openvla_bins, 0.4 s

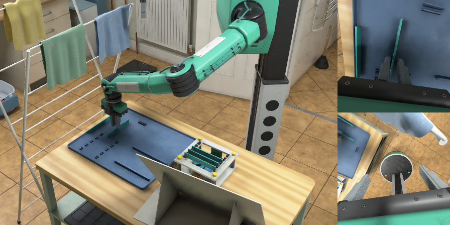R -114 -460 1899, 0 82 58, -6 -58 81, 110. L -232 52 1850, -1 82 58, 81 34 -47, 16. Base. Camera 2018, 1 -82 -58

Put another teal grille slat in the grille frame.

128 128 128 128 128 128 255 129 137 137 128 128 128 37 128 128 128
